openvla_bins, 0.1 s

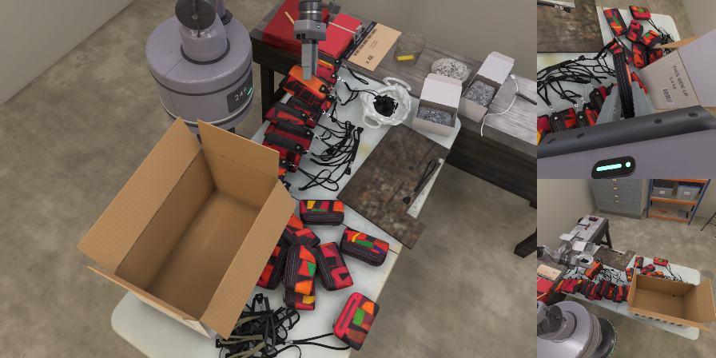R 116 -293 1128, 1 97 26, -54 22 -81, 20. Camera 1127, -1 -51 -86

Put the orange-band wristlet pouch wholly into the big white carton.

124 135 109 128 129 130 42
